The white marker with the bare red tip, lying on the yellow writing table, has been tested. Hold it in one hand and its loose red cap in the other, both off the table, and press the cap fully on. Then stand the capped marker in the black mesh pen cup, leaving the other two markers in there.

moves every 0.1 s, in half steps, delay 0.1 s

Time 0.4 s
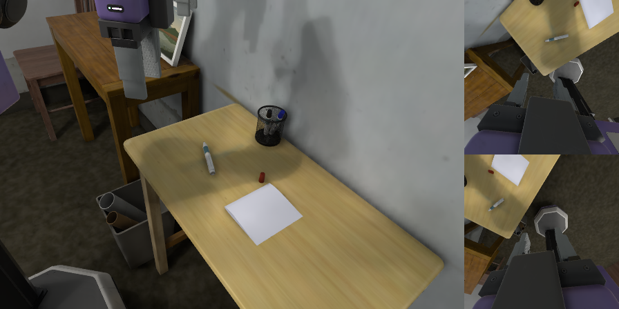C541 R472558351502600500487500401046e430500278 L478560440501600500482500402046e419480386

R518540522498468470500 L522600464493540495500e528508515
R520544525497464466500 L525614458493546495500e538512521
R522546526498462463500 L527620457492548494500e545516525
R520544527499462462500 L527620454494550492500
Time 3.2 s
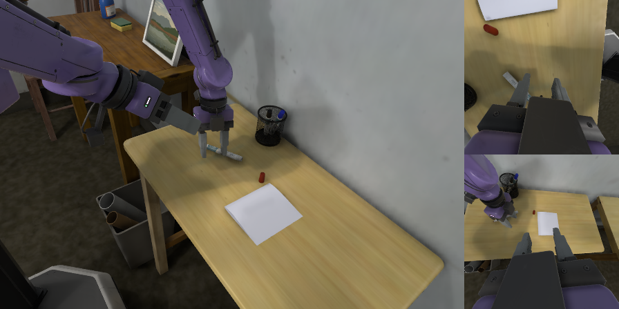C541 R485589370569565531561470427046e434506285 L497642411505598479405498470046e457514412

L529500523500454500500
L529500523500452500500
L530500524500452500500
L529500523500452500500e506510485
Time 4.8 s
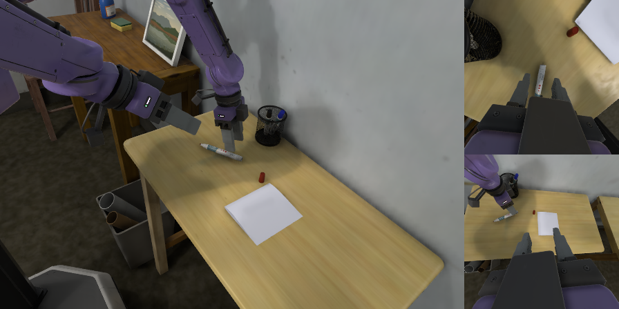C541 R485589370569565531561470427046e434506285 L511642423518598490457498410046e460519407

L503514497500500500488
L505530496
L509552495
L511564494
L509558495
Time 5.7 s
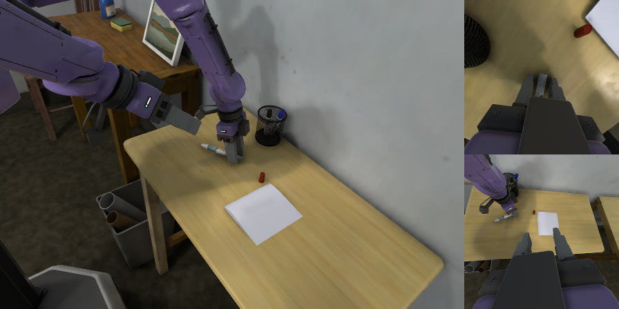C541 R485589370569565531561470427046e434506285 L513654422518598489457498410034e463529409

L500502500500500500466
hold
hold
hold
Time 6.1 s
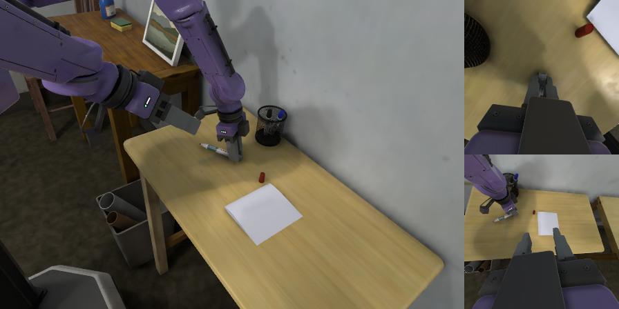C541 R485589370569565531561470427046e434506285 L513654422518598490457499410014e463529409

hold
hold
R503504503500496497500 L502486499e498490491
R504508507499490493500 L500468497e494476484
R506518513500482484500 L498442488501500507500e490460466
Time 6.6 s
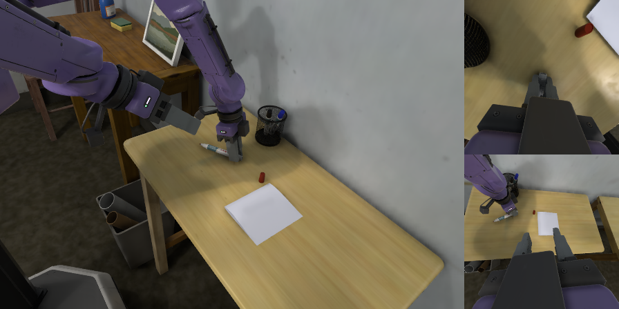C541 R485589371569565532561470427046e434506285 L513654422518598490457498410014e463529409

R508526519498476476500 L491426476498502517500e487456451
R509532524498470470500 L485426457496504529500e487466438
R512536527499468467500 L478434443495504541500e492486434
R510536528499466467500 L475444432494504546500e495500441
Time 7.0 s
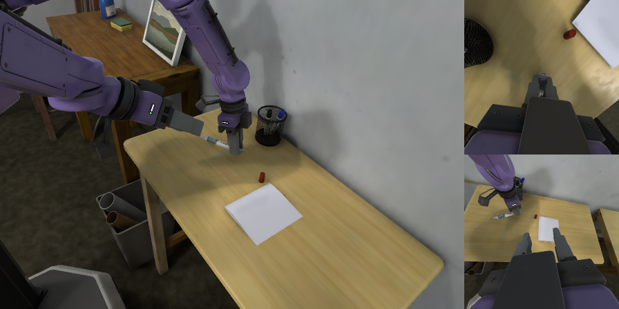C541 R487592373572557539566462434046e436509286 L513644419512599489456495410014e461522402

R510538528499464467500 L475448427495504551500
R509538529499464464500 L474450425494506552500
R509538529499464464500 L473450426495506554500
R507538530499464464500 L473450426494506555500
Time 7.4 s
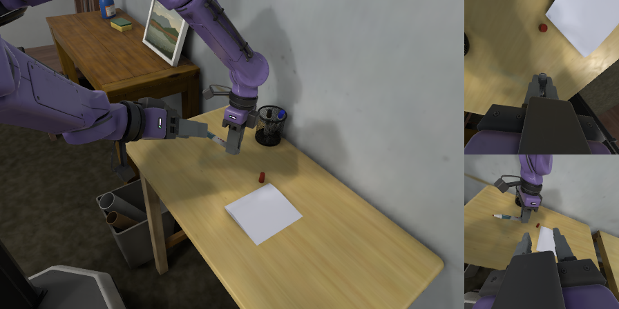C541 R489598378572545552569450448046e440517287 L509635408486598485457481412014e461523394

R509538529499464467500 L474448428495506554500
R506538529499464467500 L474448428494506552500
R507538528499466467500 L476450431494506549500
R505538527497466466500 L480458444495504541500
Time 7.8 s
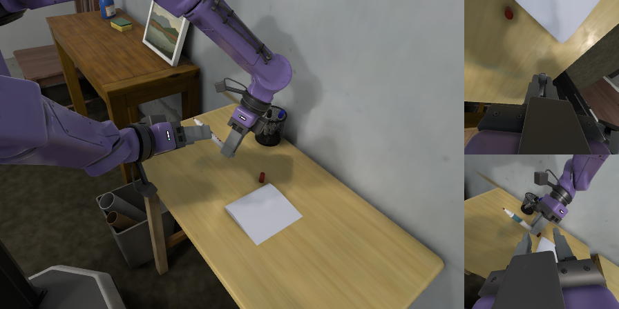C541 R490604383568532566567436462046e444527287 L505627396459590483462467414014e462527393

R505536525499468467500 L485468460497502531500
R504530520498472473500 L491480476497502518500
R502522514499480480500
L497496497498500504500
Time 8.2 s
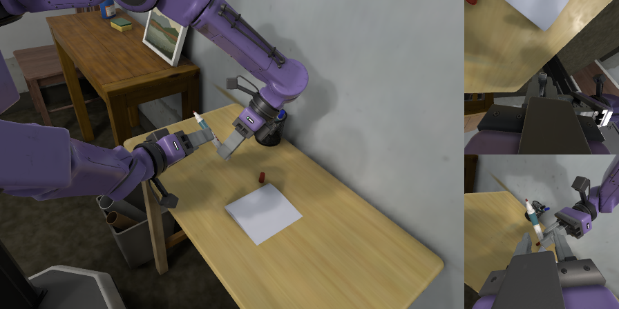C541 R491610387560521577560425474046e446537288 L502622388443580483468458415014e463532395

R498506504501494494500
hold
hold
hold
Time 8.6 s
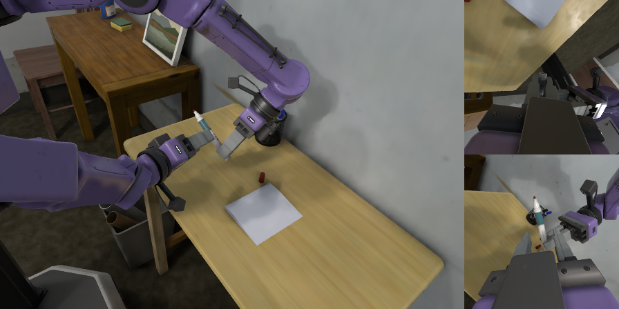C541 R491612388557518580558421477046e446540288 L502621388441579482469457415014e463533395

hold
R508502509500500500488
R516504523
R530508543e498528533
R538510555e498542533
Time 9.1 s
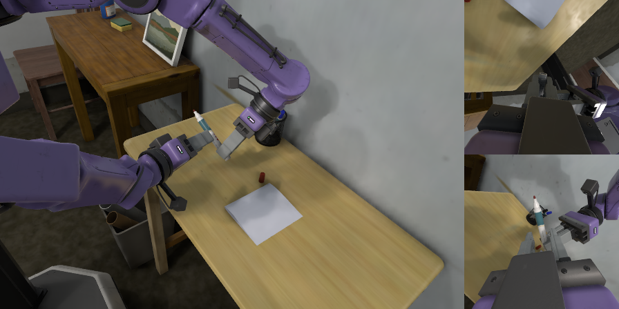C541 R492612389557518580558422477034e446541289 L502621388441579482469457415014e463533395

R534510550e498548523 L500500500e502502499
R525506536e499542511 Le501502494
Re499526506
R506502508
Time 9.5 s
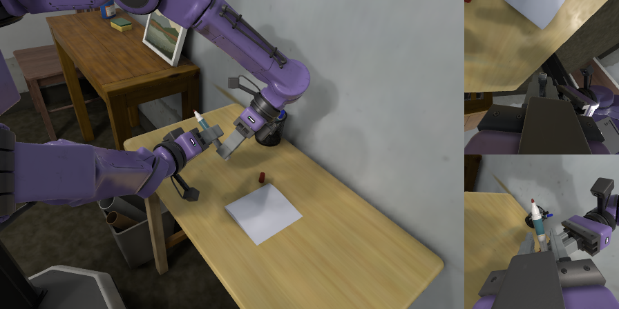C541 R497613397557518580558422477034e445548293 L502621388441579482469457415014e463533395

hold
hold
hold
R500500500500500500466
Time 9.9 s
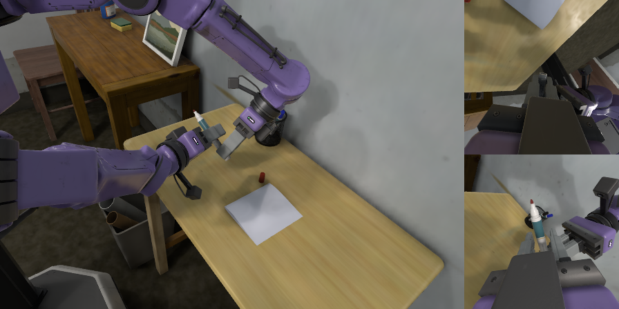C541 R498614398557518580558421477034e445549293 L502621388441579482468457415014e463533395

hold
hold
hold
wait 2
L499500498500500500532
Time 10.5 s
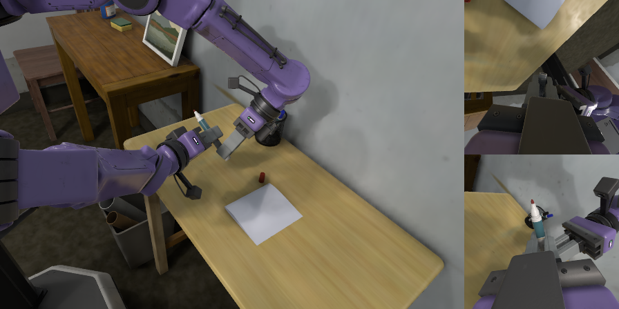C541 R498614398557518580558421477014e445549293 L502621388441579482469457415014e463533395

hold
hold
hold
L506492501
L514482504
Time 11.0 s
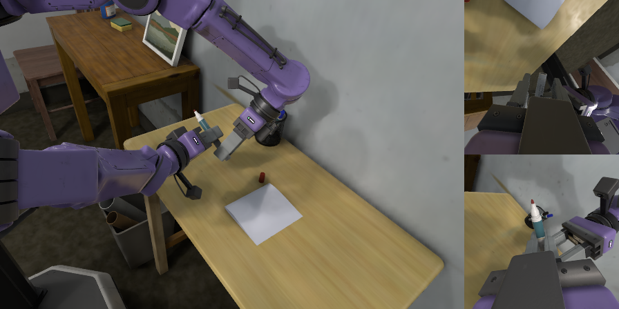C541 R498614398557518580558421477014e445549293 L502621388441579482469457415046e463533394

R498500501501500502500 L529472510502498496500
R495504504504500507500 L543468517504496492500
R492508509510502515500 L552484519506492482500
R489516515517502527500 L554510521511488473500
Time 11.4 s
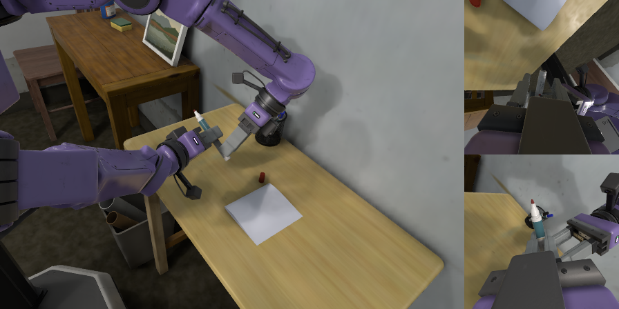C541 R498614398556518580558422477014e445550293 L506618389443580482469458415046e464533396

R485522520524502535500 L551538520515484464500
R484526521528504539500e494552492 L549552522515482459500
R482526523527504542500e492556494 L549558522517482457500
R482526523529504544500e491556495 L550558523517482455500
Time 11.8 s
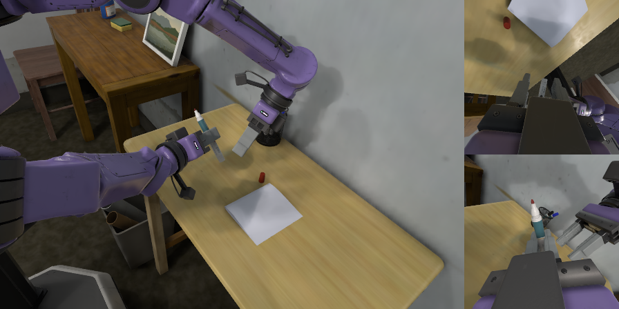C541 R496617401554519582570436468014e445555293 L514621392458589483469469410046e463532395

R482526523529504544500 L549558524520482455500
R481526524530504543500 L549558524518482453500
R482526523530504543500 L549556524518482456500
R481526524529502541500 L549556524518482456500
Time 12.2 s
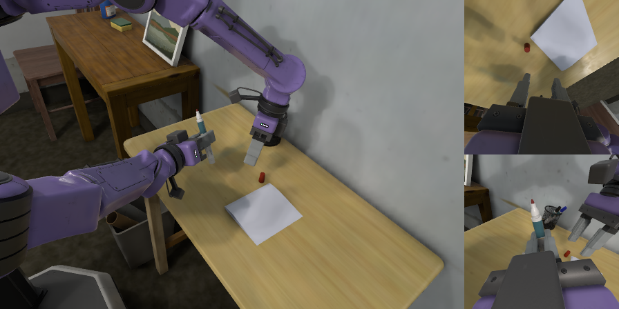C541 R493621405552518583581460458014e443564293 L522631395481598489473484405046e462531391

R484522521525502536500 L542548522515484462500
R487518516519502529500 L534538519513488469500
R492510509512502521500 L522524513508492478500
R497506505
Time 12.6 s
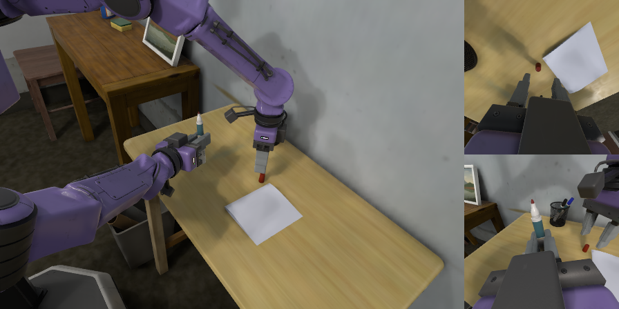C541 R491625408550516585587484453014e441571294 L529639399503600497480497402046e462533387

hold
hold
hold
L503516500502498499488
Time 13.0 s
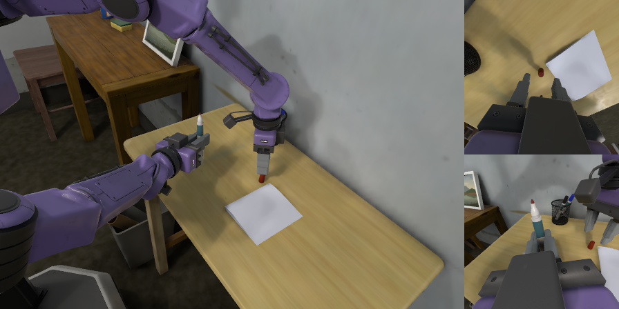C541 R490626409549516585587490452014e440572294 L530640400509600498482500402046e461533386

L503532500
L504556502e507550502
L504568502e509564505
L504562502
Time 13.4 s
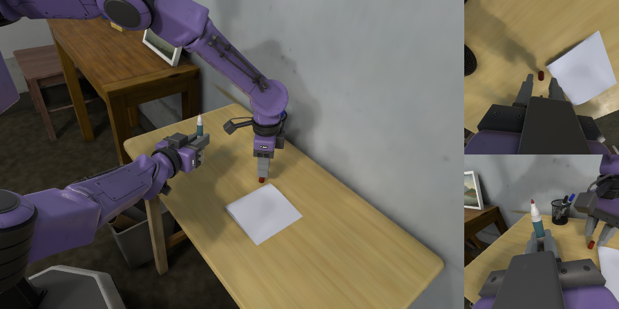C541 R490626409549517585587490452014e440572294 L531645400509600499482501402034e462536386

L503544500
L503524500
L500510500
hold
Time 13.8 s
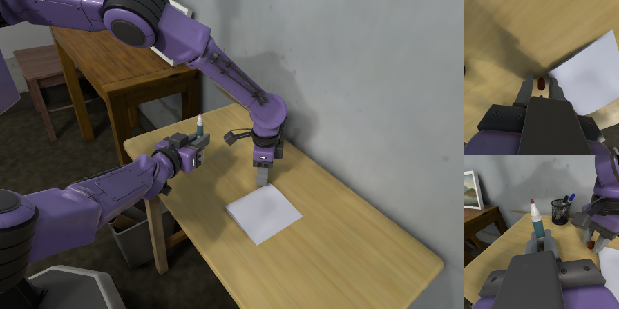C541 R490626409549517585587490452014e440572294 L531653400509600499482501402034e463544387

hold
hold
L500500500500500500466
hold
hold
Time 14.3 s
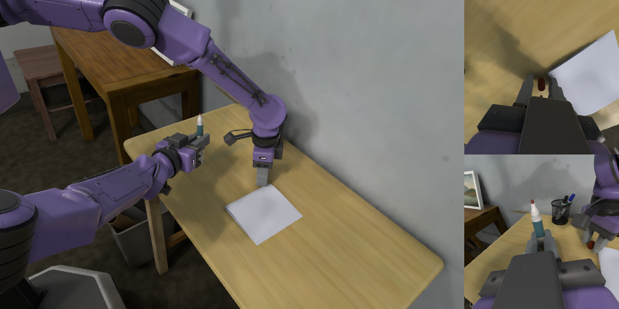C541 R490626409549517585587490452014e440572294 L531653400509600499482501402020e463545387

hold
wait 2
L500478500
L497454500
L485418504497498500500
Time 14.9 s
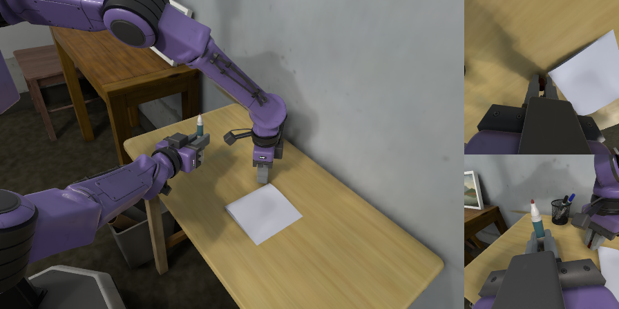C541 R490626409549517585587490452014e440572294 L531652400509600499482501402014e463544387

L470392507494496499500
L449374514490492501500
L434368518487492500500e459360500
L424368521486490502500
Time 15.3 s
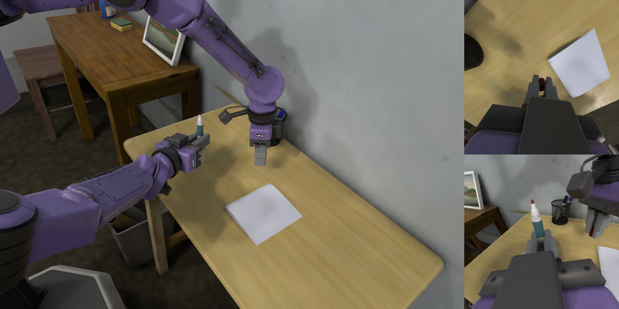C541 R490626409549516585587490452014e440572294 L527635402510599496485498401014e461529386

L421370521486490502500
L420370523484490503500
L419372521484490503500e423386517
L416382521486490502500e419398515
